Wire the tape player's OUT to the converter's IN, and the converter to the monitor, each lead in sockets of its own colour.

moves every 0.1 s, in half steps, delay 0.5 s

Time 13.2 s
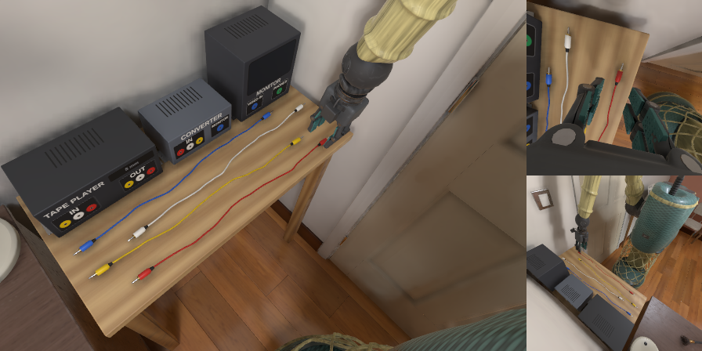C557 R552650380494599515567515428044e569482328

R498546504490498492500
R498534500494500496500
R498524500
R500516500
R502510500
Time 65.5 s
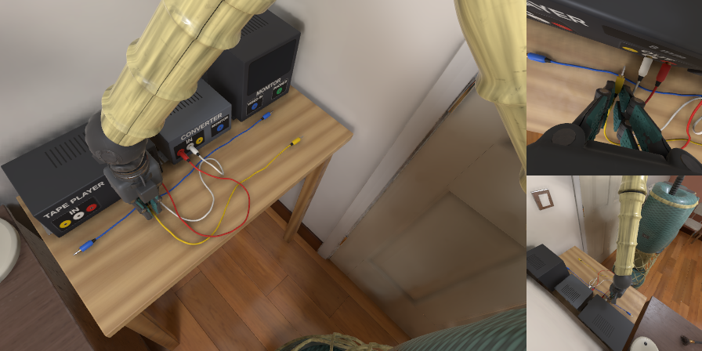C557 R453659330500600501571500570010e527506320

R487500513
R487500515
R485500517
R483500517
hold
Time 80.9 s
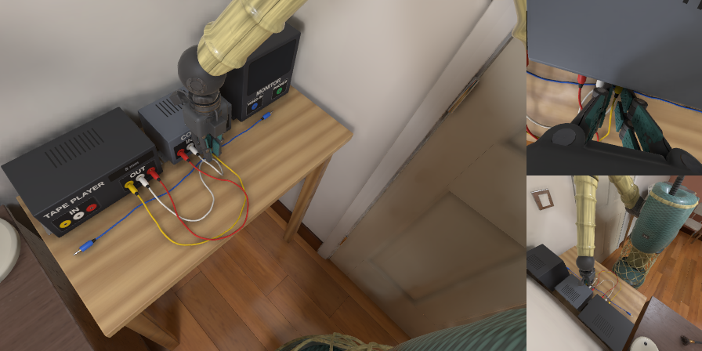C557 R482659368500600500571500570016e556507353

R520466499499516518500
R524474503497520524514
R524480505497524526500
R524484507499526524500
R522488509501526524500
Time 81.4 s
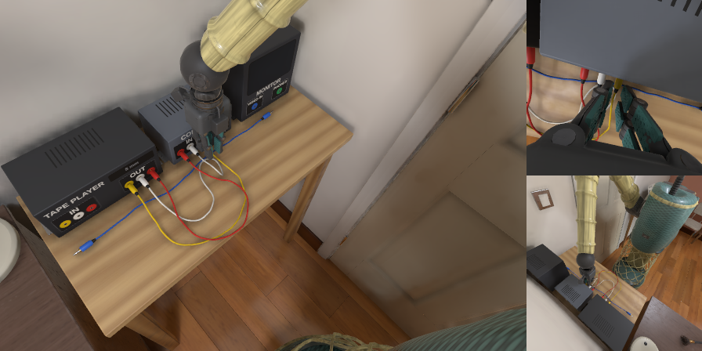C557 R483654368497600500573502568016e562503351

R523492513501528522500
R525496515501530520500
R527500517501532516500
R527498519500532510500
R527498519498534506500
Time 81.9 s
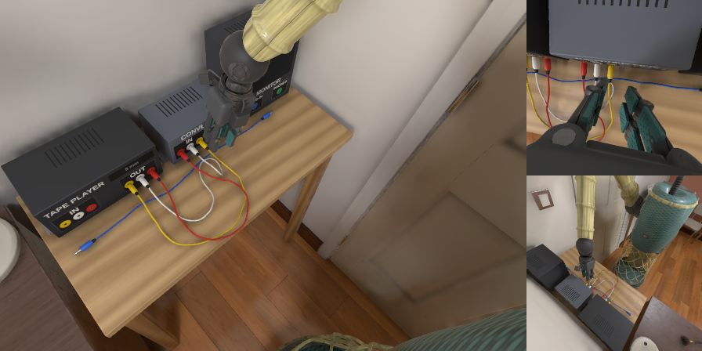C557 R490648369475597502583520552030e574495349

R525500521498534504500
R525500521498534500500
R525500523498534500500
R525500523498536500500
R523500523498534500500
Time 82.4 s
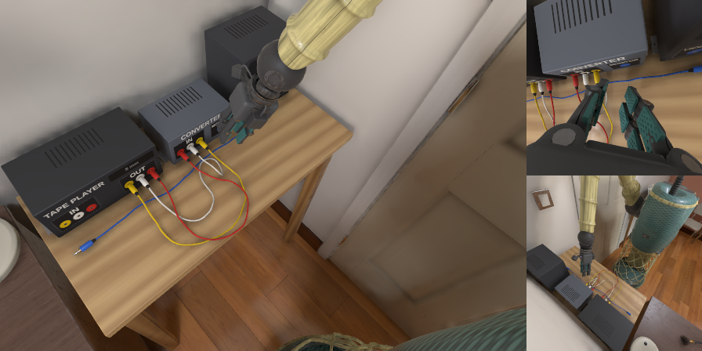C557 R498647374463592513591534522030e574489342

R523500523498534500500
R523500523498534500500
R523500525496536498500
R521500527494536494500
R519502527492534492500
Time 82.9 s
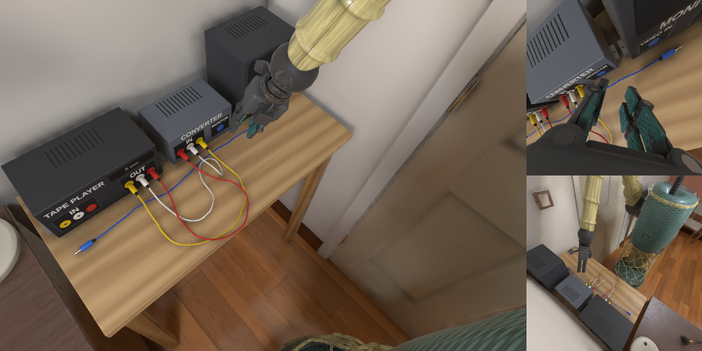C557 R505647380468592523593535491030e567487334

R515506527490532492500
R513510529488532493500
R509514532486530493500e487518521
R507516532486528495500e493522530
R505518528488522497500
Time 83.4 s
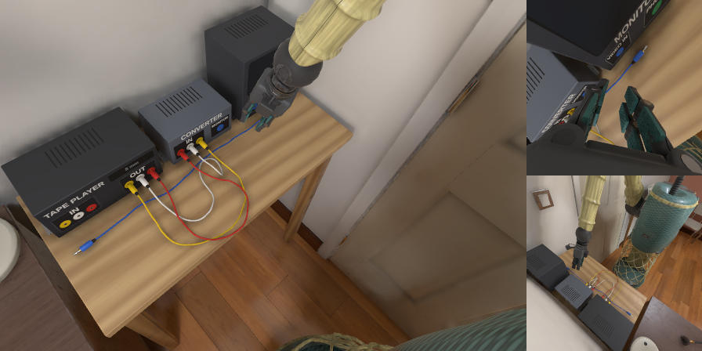C557 R510647387477594527587532462030e559487328

R503518520490516498500
R500514510
R498508504500502498500
hold
R498500498500500500500
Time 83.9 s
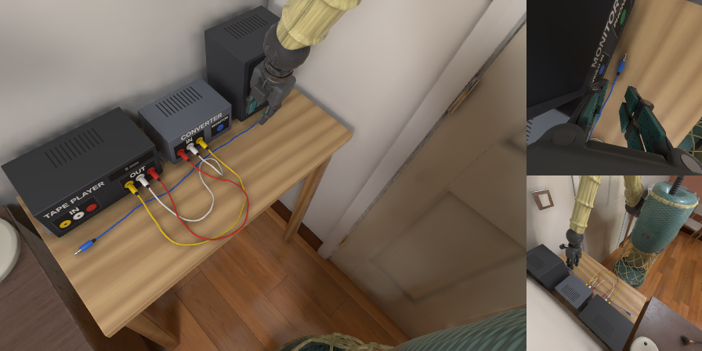C557 R513651396490598519573520434030e556492334

hold
hold
R500510500498500498492
R500522502496498496500
R498536506494496494500
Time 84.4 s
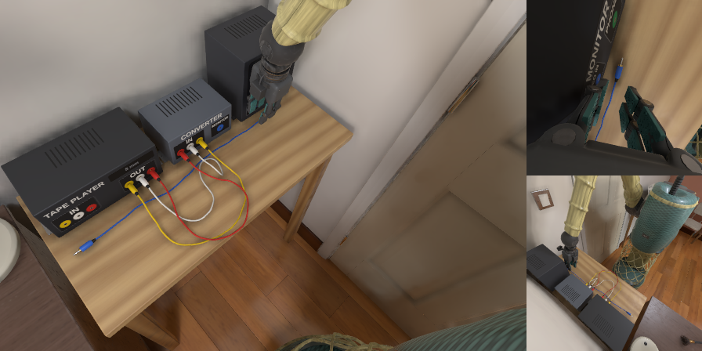C557 R513653397492598517570517431030e555494336

R498542510492496494500
R498538508494498496500
R498530504496500498500
R502520498496500496500
R504510496496500494500
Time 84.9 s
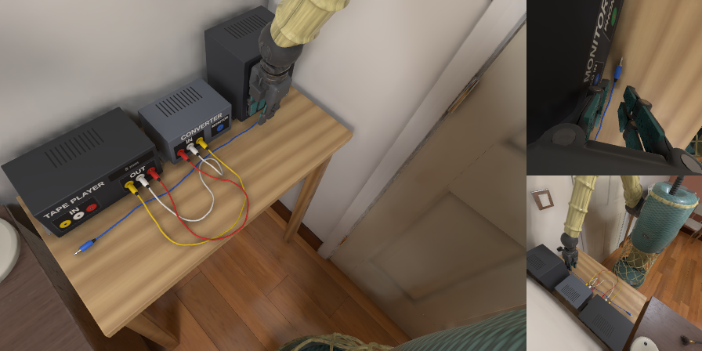C557 R513657398494599514571515431022e553498340

R506506492492500490500
R508506490489500488500
R504506496494500492500
R500506500498500496500
hold
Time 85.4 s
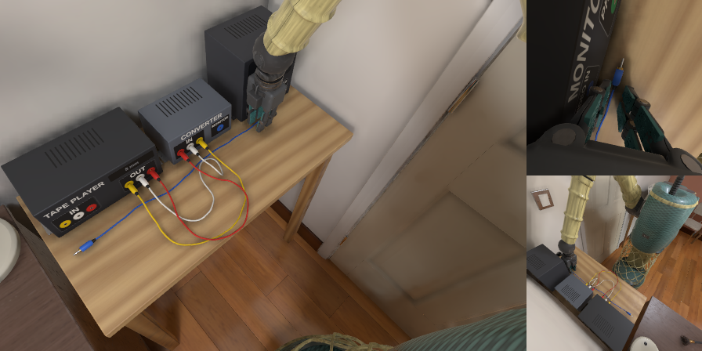C557 R513665399498600509573508432022e550504345

hold
R502506498500500500490
R502506498500500500490
R502506498500500498490
R500504500500500498488
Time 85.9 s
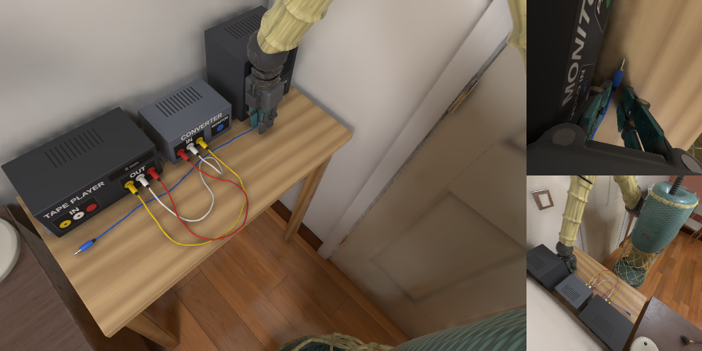C557 R514665398504600503573499432022e549505345

hold
R500504500
hold
hold
R502496498
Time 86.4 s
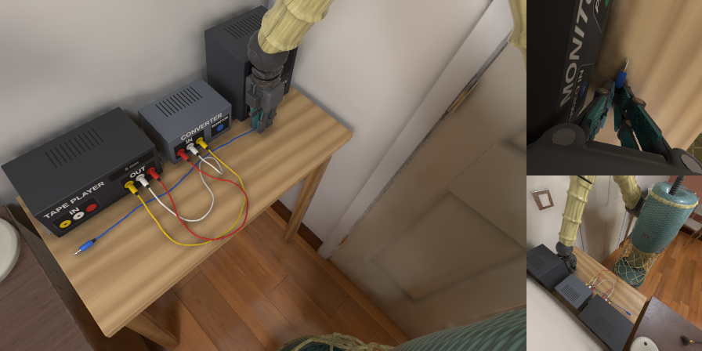C557 R514666398504600503573499432011e549505345

R506486496502498500500
R508468492504494504500
R508452490506490508500
R508448492508482510500
R508450496513476513500
R508456496515472513500
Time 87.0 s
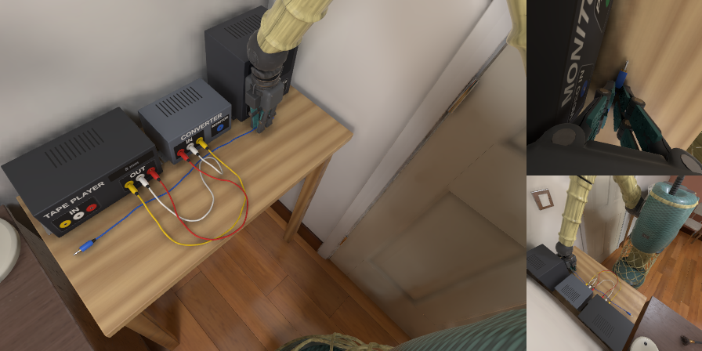C557 R515665397504600503573499432010e549504344

R508466496515472511500
R508478496516470507500
R506490496516470501500
R508496496516470497500
R510498494514472495500
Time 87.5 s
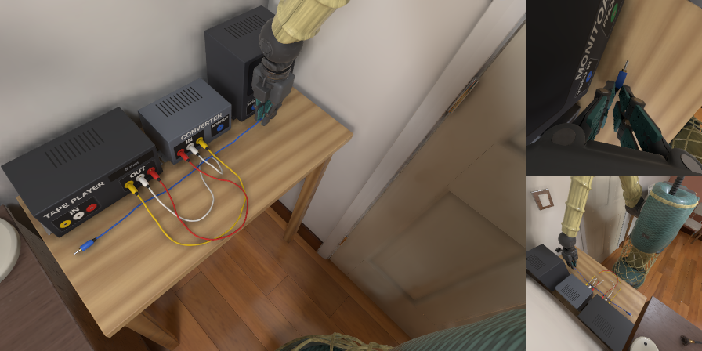C557 R517652396492599513584513447010e562493339

R510498494512472491500
R510500494511470487500
R508500494509470486500
R508500494507470486500
R510500496505470486500
